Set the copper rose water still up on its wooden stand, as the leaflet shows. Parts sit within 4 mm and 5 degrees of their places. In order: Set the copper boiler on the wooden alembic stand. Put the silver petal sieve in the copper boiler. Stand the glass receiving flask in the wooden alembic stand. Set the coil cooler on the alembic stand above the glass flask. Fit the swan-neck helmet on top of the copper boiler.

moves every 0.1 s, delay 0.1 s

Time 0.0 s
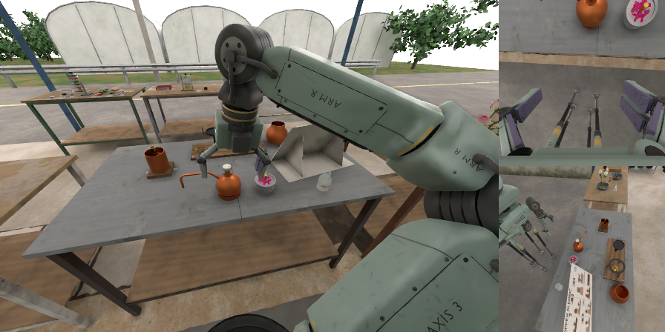C536 R491564327485598509596512524120e572538279 E499536

hold
B503500501
B512500505
B525500510
B539500515
B549500519
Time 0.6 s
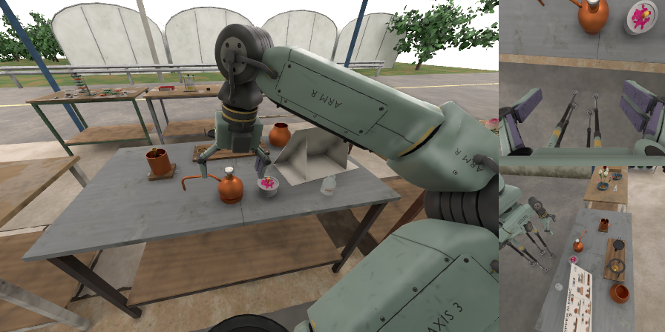C536 R491564327485598509596512524120e572538277 E499536

B558500523
B564501526
B568501527
B567501527
B567501527
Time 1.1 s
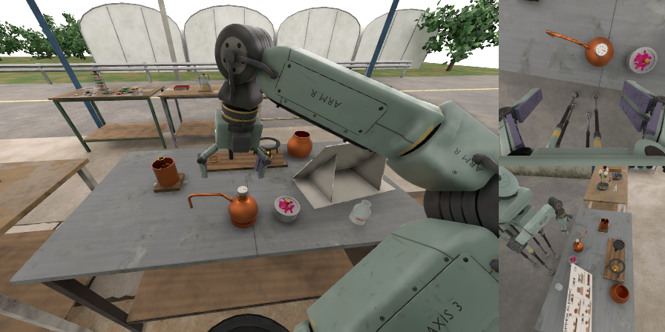C536 R491564327485598509596512524120e573538274 E499536

B560501524
B553500521
B545500518
B533500513
B520500508
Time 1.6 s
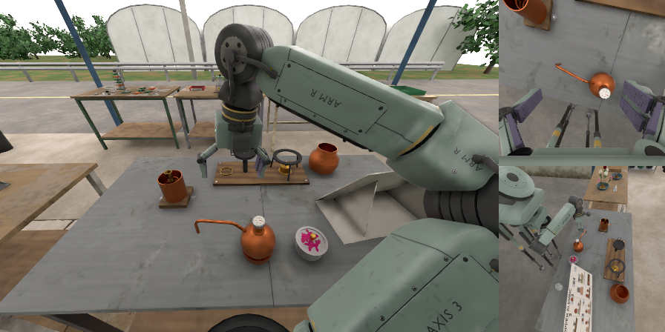C536 R491564327485599509596512524120e572537276 E499536

hold
hold
B500500500
E491503
E470508
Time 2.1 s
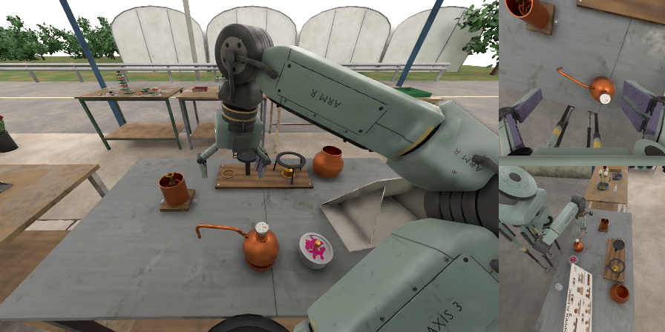C536 R491564327485598509596512524120e572538279 E499536

E448514
E440516
E454513
hold
hold
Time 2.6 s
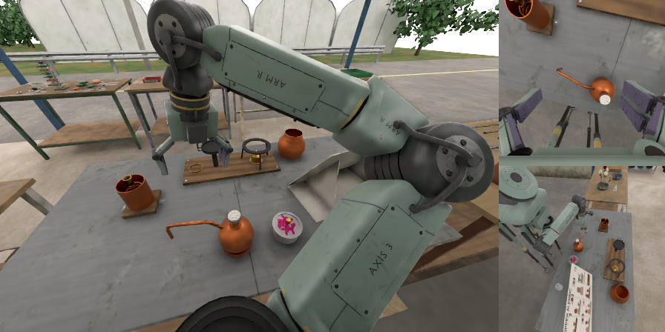C539 R470563323484598506589512544120e559536293 E487539

hold
hold
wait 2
R507497508501502500460
R516494517502503501460
R525491527503505502460
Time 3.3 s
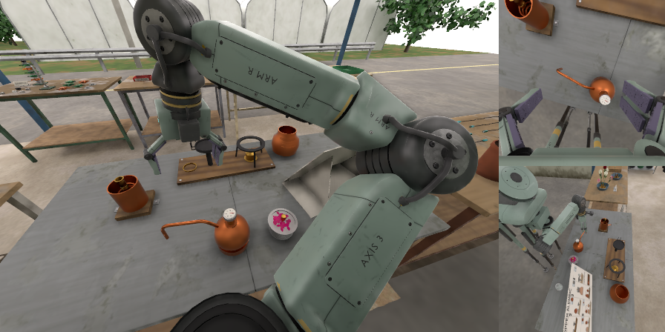C540 R467562322483598505587512547120e557536295 E485540

R531489534504507503460
R534488537505508502460
R536487538506509501460
R536486539506509500460
R536487539506508500460
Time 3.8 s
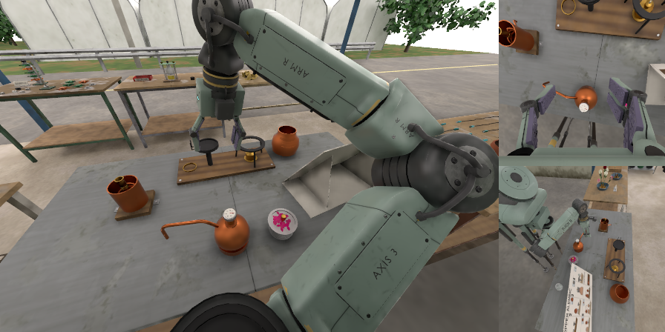C540 R483556340481597515592512537082e563540290 E485540

R536487539507508499460
R536487539507509498467
R536486539507509497500
R536486539507509497500
R535487537507509496500
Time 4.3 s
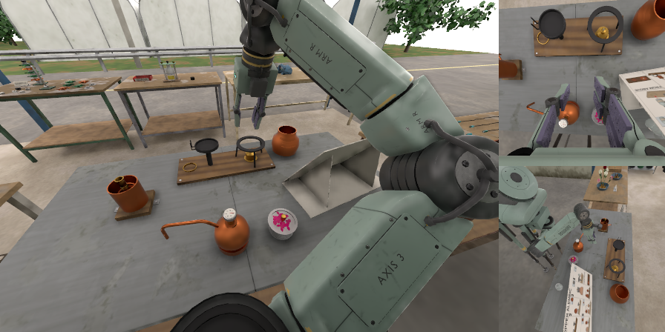C540 R500550358485595526596509525041e564539288 E485540

R532488534506508496500
R524491527505506496500
R517493519503504497500e495501508
R508496510502502498500e497504507
hold
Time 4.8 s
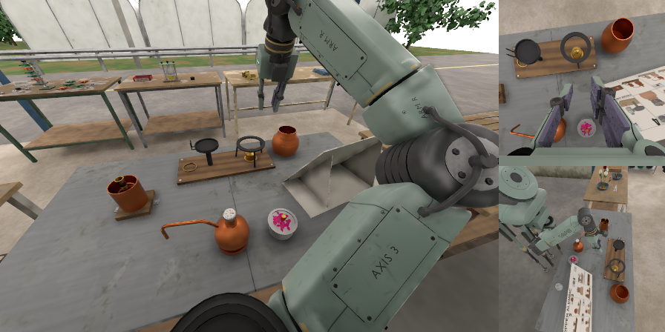C540 R516544375495593536599501512030e561536290 E485540

hold
hold
hold
R504506509501504500540
R510513520502509500540
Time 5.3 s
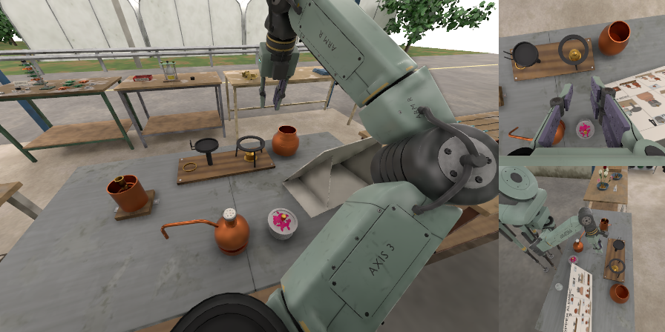C540 R517544376496593537599500511030e561537291 E485540

R516521532504513500540
R519524538505516500540
R523527543505518500540
R523528544505518499540
R523529545506519499540
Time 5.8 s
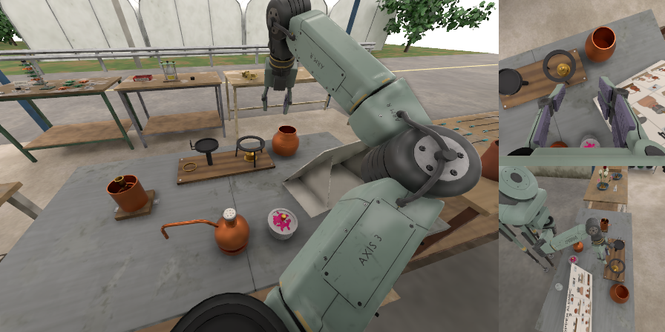C540 R524552390504591542600500491056e559540295 E485540

R523528545506519498540
R523528544506519498540
R523528543506519498533
R523528544506519497500
R523528544505519497500
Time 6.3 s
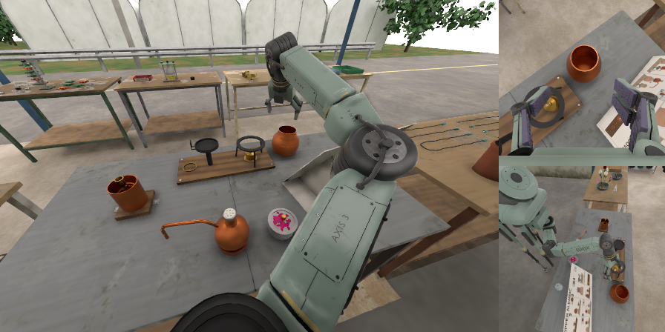C540 R535567412520587545592500460100e552545306 E485540

R522527543505518497500
R520525539505516497500
R516520531504513497500
R511514522503510497500
R506506511
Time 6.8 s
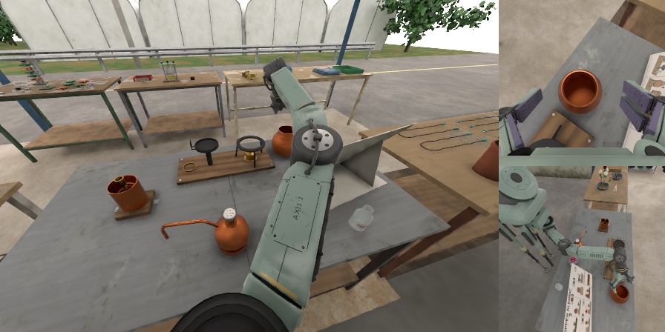C540 R547581433537583542575500434120e534553322 E485540

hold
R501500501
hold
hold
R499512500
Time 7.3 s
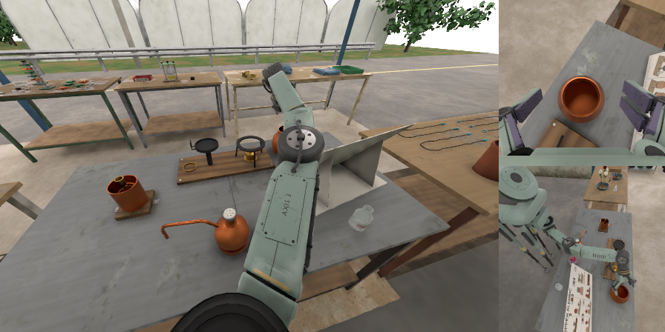C540 R549583438542581541571500429120e529555324 E485540

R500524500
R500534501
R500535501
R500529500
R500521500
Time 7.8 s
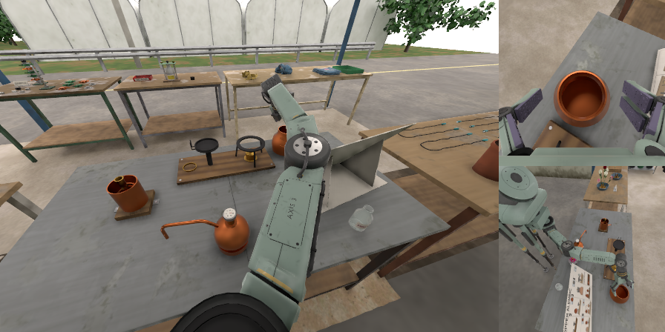C540 R549595438542581542571500429120e534560324 E485540

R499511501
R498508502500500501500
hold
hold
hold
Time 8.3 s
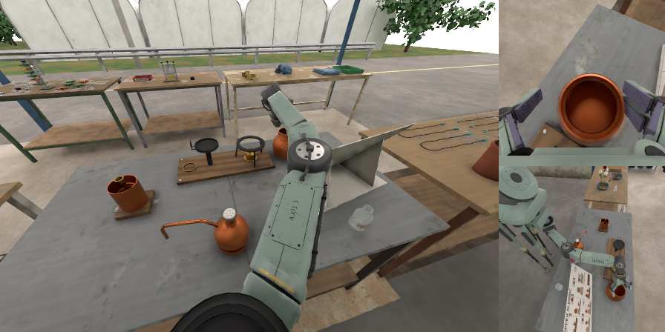C540 R549600437543581540570499429120e535562324 E485540

hold
R498493503
R498482503
R498470502
R498466501
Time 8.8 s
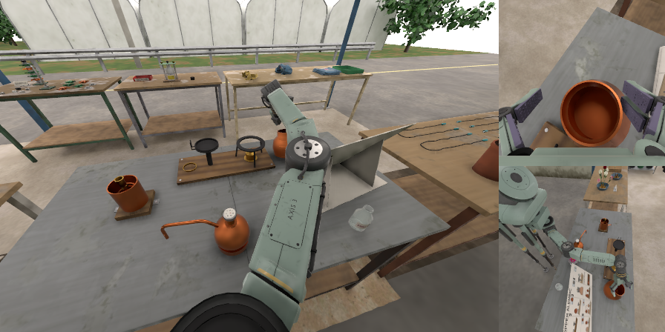C540 R549596438543581540570499429120e534560324 E485540

R499467500
R501475500
R500487500
hold
hold
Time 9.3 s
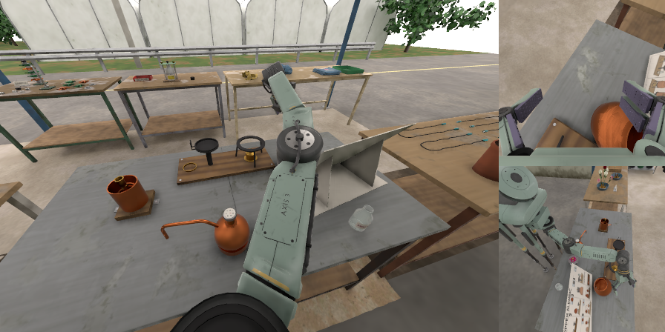C540 R549583438542581541570500429120e529555325 E485540

hold
hold
hold
hold
hold
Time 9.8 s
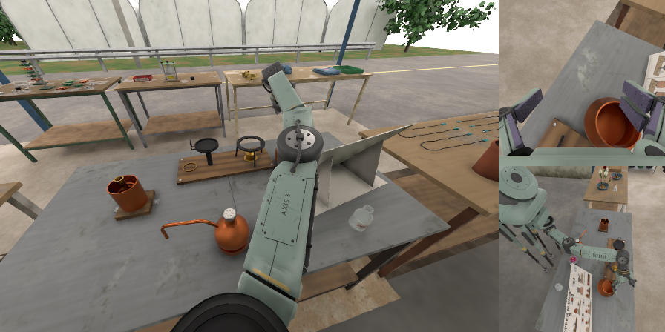C540 R549583438542581541570500429120e529555325 E485540

hold
hold
hold
hold
hold
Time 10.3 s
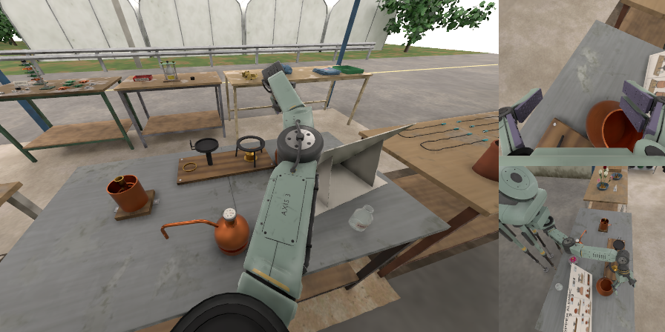C540 R549583438542581541570500429120e529555325 E485540

hold
hold
hold
hold
hold
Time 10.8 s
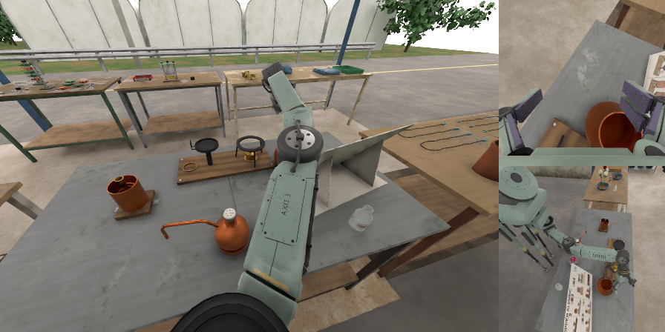C540 R549583438542581541570500429120e529555325 E485540

B500503500
B500509500
B500517500
B500525500
B500532500
B501537499
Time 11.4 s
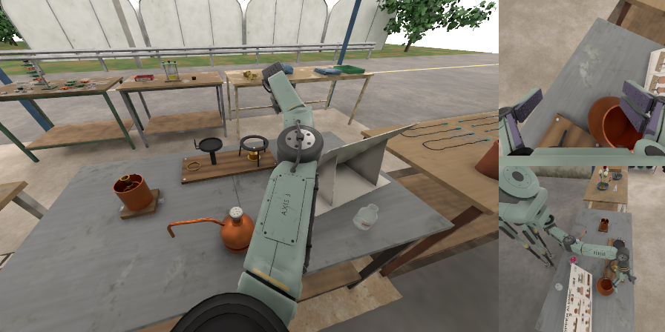C540 R549583438542581541570500429120e529555325 E485540

B501540499
B501541499
B500539500
B500535500
B500531500
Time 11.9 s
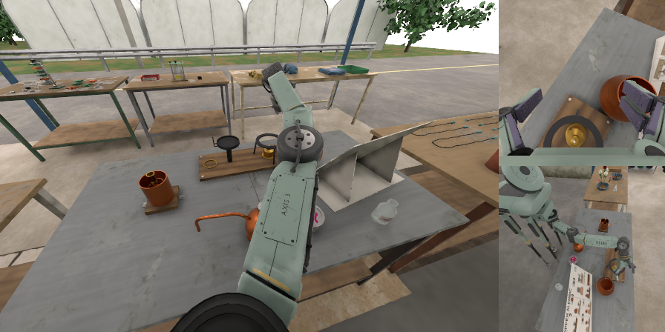C540 R549583438542581541570500429120e529555325 E485540

B500525500
B500517500
B500508500
hold
hold
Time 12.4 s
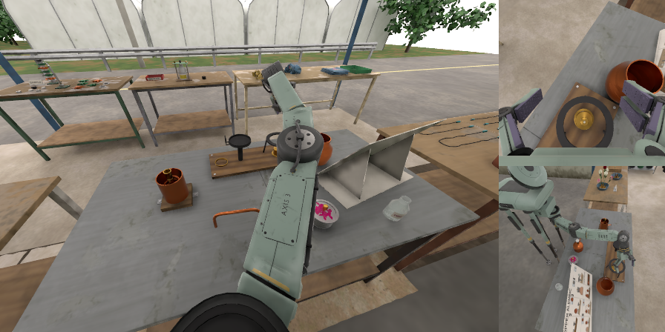C540 R549583438542581541570500429120e529555325 E485540

R510500495500497500500 B500500500
R520500489499494501500
R534500483499491501500
R541500479499489501500
R546501476498487502500
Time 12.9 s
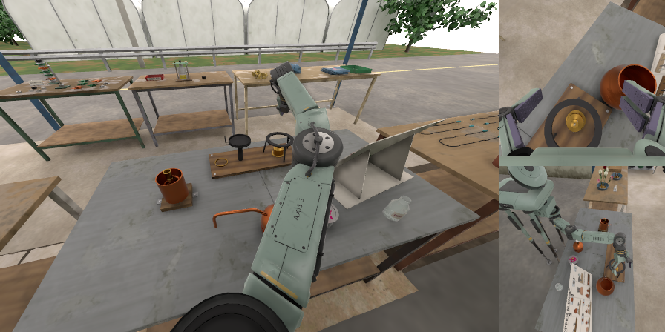C540 R554583435539581543574500433120e539554320 E485540

R547501475498487502500
R546501476498487502500
R541501479498488501500
R532501484499491501500
R522501489499494501500
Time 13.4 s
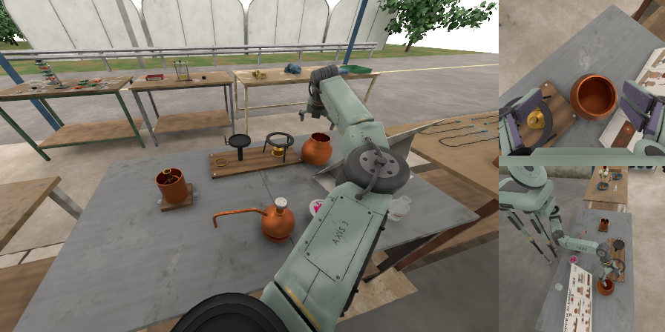C540 R579584422526584548588500453120e559556305 E485540

R511500494
R503500498500499500500
hold
hold
R500512500
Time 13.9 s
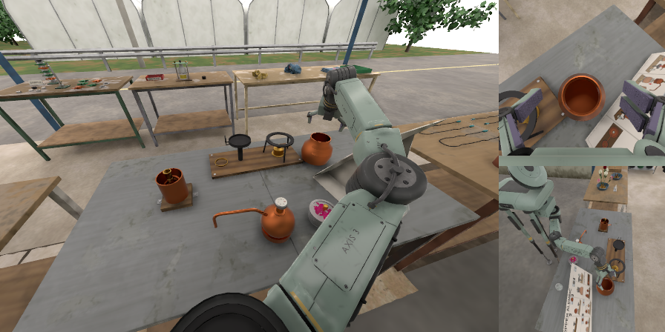C540 R585584419523584550591500458120e562557302 E485540

R500525500
R501534500
R500534500
R500529499
R500520499
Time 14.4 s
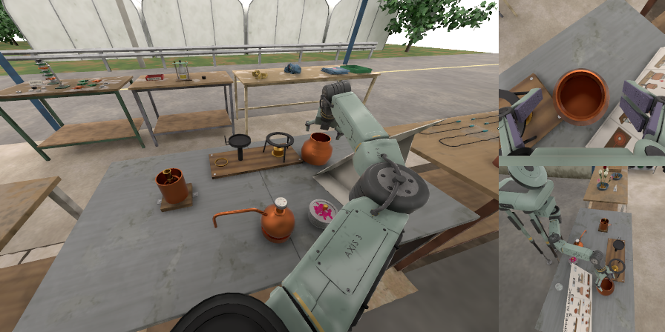C540 R585595419523584549591500458120e565562300 E485540

R500511500
hold
hold
hold
R500500500500500500462
hold
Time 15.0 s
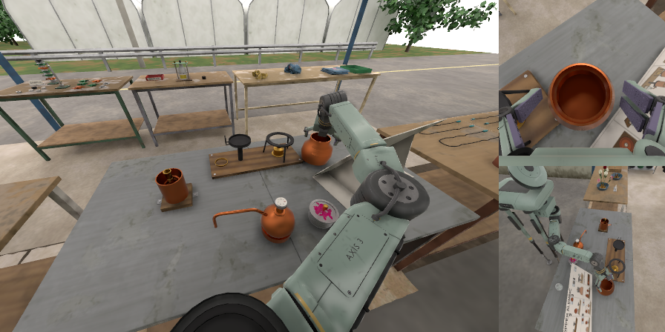C540 R585601419523584550591500458120e567565299 E485540

hold
hold
hold
hold
hold
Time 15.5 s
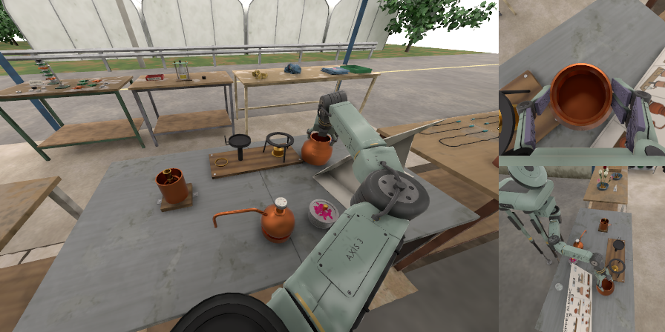C540 R585601419523584550591500458091e567565299 E485540

hold
R500494500
R500482500
R497466501500500500490
R492453501
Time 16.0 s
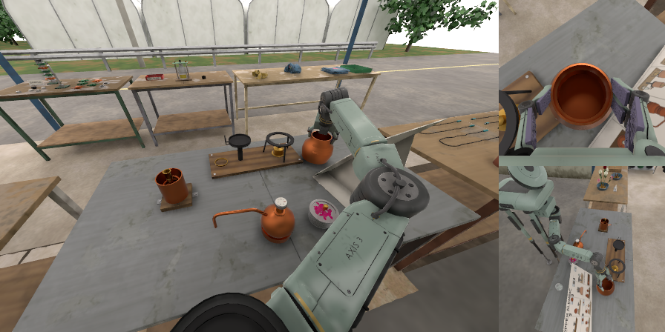C540 R585597418523584549591500458089e566564299 E485540

R484447502
R477447503
R467452504501501500500
R457459505
R450472506
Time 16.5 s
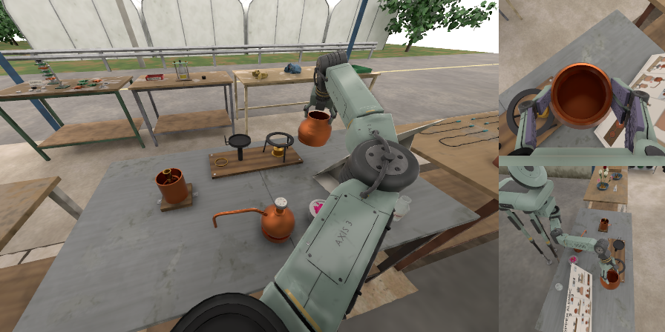C540 R574573420523584549590500457089e557551304 E485540

R445486506500499500500
R444497506
R445504506
R454506506
R467506504
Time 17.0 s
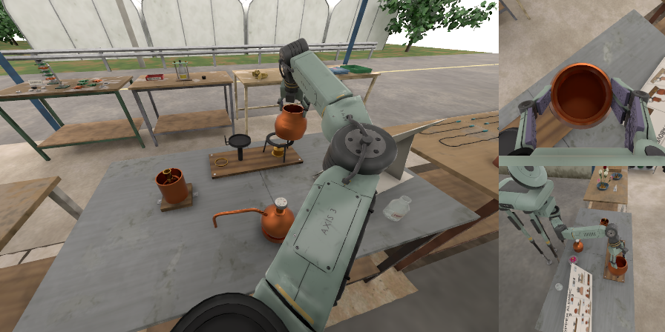C540 R548569423523584549591500458089e549546309 E485540

R479504503
hold
R498499500
hold
R500498499
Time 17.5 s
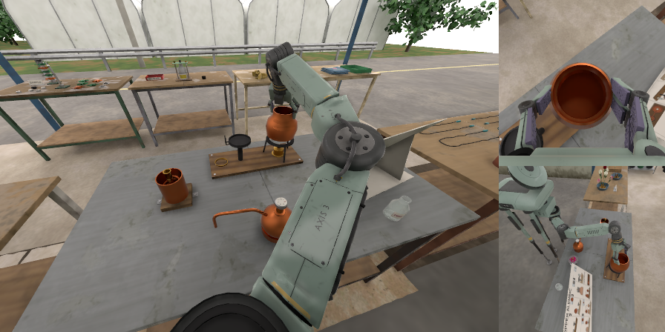C540 R538571425523584549591500458089e546547311 E485540

hold
hold
R499497499
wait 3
R501504499499500499500
R501508499498500499500
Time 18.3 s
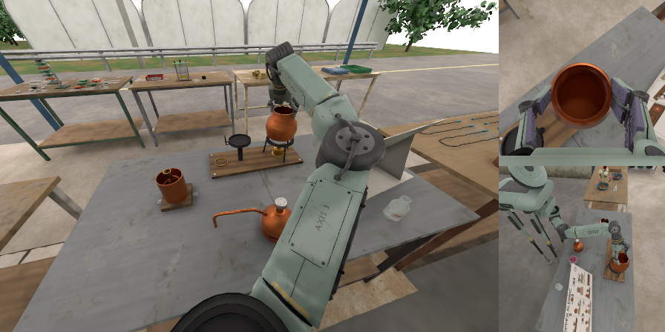C540 R538571425523584549591500458089e546546311 E485540

R500510499
R500507499
R500506499
R500506499
hold
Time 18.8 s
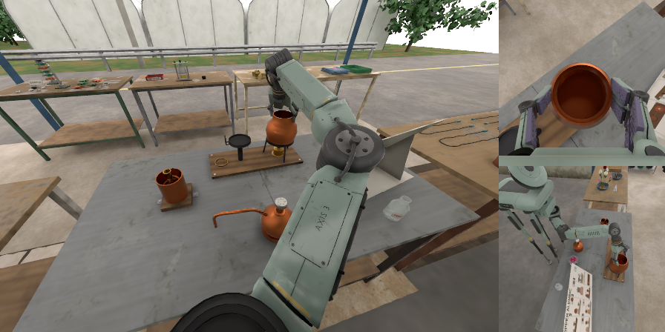C540 R539575425523585547591498458089e547548312 E485540

R500500499
R500499499499500500500
hold
hold
R500501500500500500523
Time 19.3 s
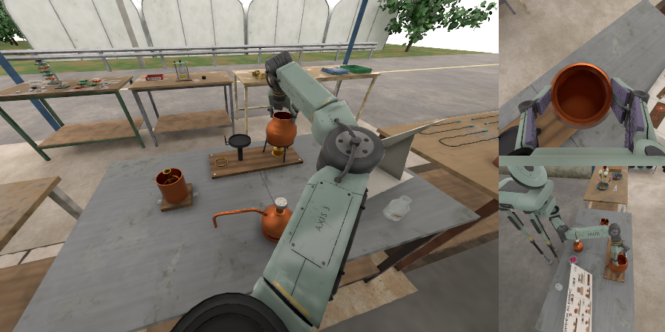C540 R539577424523585547591499458089e547549312 E485540

hold
hold
hold
R500500500
hold
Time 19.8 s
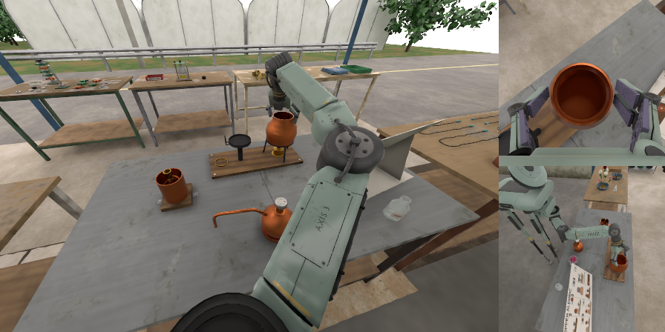C540 R539577425523585547591499458108e547549312 E485540

R500498500
R500488500
R500475498
R501462491500502500500e493486498
R505460482500504500500e500490495
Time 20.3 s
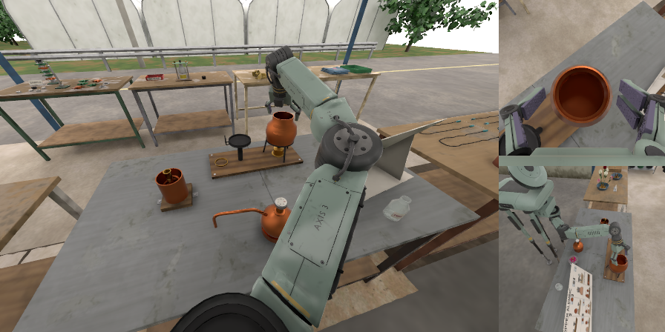C540 R539572424523585547591499458112e546547312 E485540

R509478466500508500500e519495482
R513502454500510500500e536500469
R515516447500511500500
R515520445499512500500
R514522446498512501500
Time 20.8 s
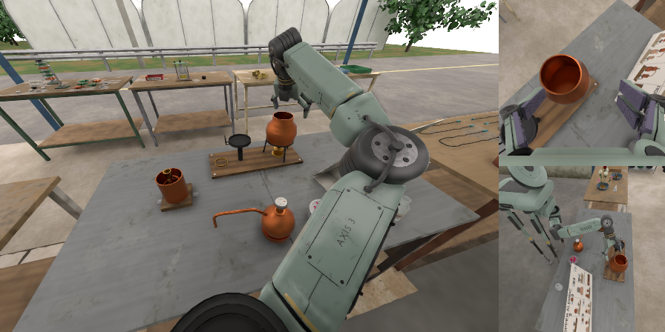C540 R543565406529585544584499446112e557544301 E485540

R513522447499511501500
R514521446499511501500
R514521444499512501500
R513521446498512501500
R514523445498512501500
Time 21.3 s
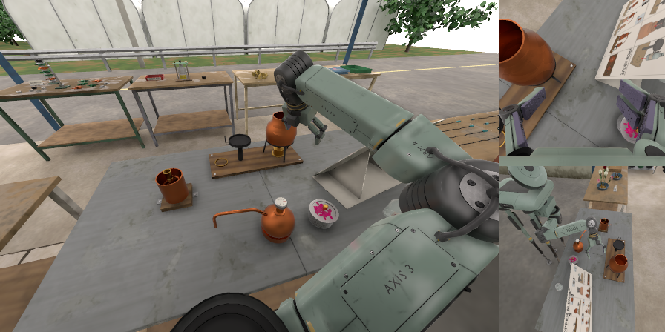C540 R550575379537585538571500430112e572546281 E485540

R514521446499512501500
R514521445499512501500e513502457
R514522445499512501500e510502457
R514522445498512501500
R513521447499512501500
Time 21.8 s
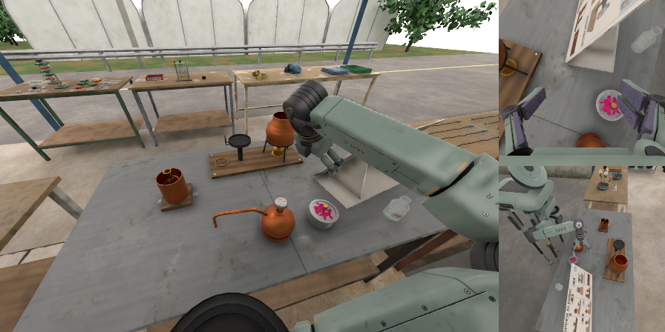C540 R556584354542585530557500418112e580548259 E485540

R512521451499511501500
R508522465499507501500
R504521481499504501500
R502514493
hold
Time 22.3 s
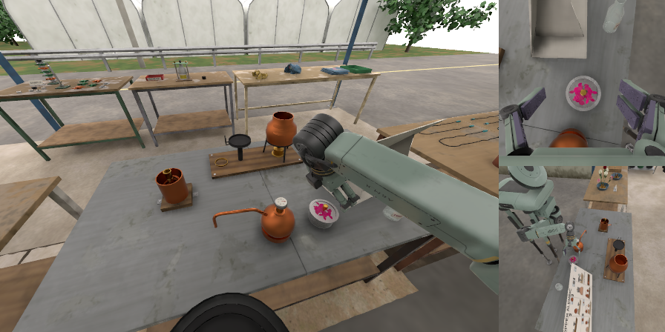C540 R562595331546586522542501409112e583552242 E485540

hold
hold
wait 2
R500501500
hold
hold
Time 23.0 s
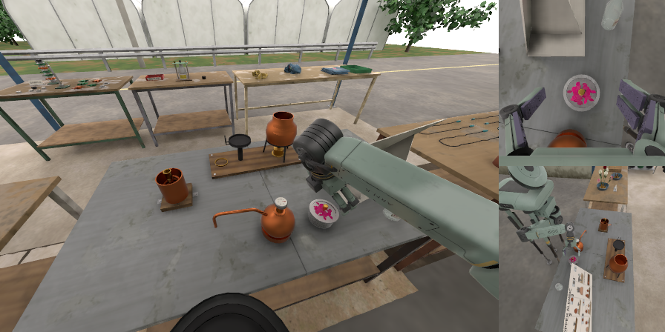C540 R562597331546586521542500409112e583553242 E485540

hold
R500510500500500500460
R500521500500500500460
R500528500499500500460
R500528500499500500460
R499524500500500500460
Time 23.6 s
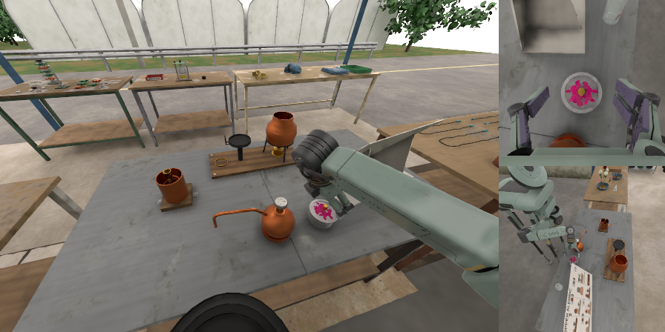C540 R562604330546586521542500409100e584555242 E485540

R499517500501500500460
R500509500500500500462
hold
hold
hold
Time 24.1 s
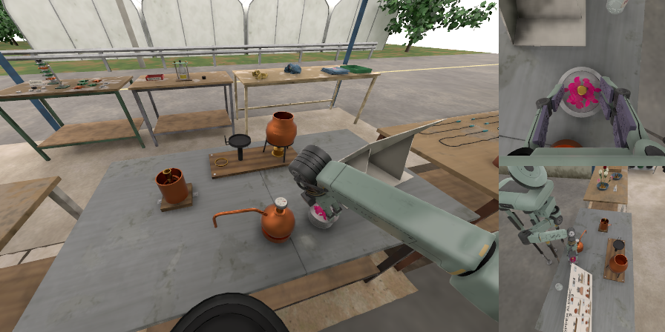C540 R562612331546586521542500409055e585559243 E485540

hold
hold
R500500500500500500460
R500500500500500500460
R500500500500500500460
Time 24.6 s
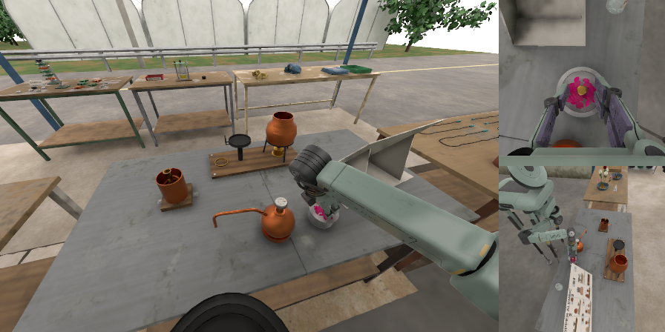C540 R562611331546586521542500409041e585559243 E485540

R500500500500500500462
hold
hold
hold
hold
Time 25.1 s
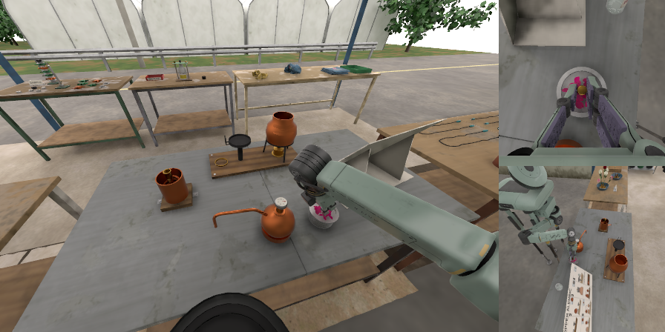C540 R562611331546586521542499409015e584559243 E485540

R500493500
R500482501
R500471508500498500500
R499464521500495500500
R498462534500493500500
